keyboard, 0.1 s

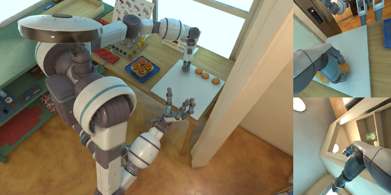R 112 749 500, 15 -81 57, 53 -42 -74, 119, tips 21 -14 152, 30 130 154, 6 130 154. L 246 1113 1013, 0 100 0, 9 0 100, 44, tips 21 -26 153, 34 -90 155, 9 -91 155. Base. Camera 1998, -4 83 55, 100 5 0

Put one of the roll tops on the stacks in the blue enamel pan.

L> a4 r15 w2 x3 index 0 1 0 middle 0 1 0
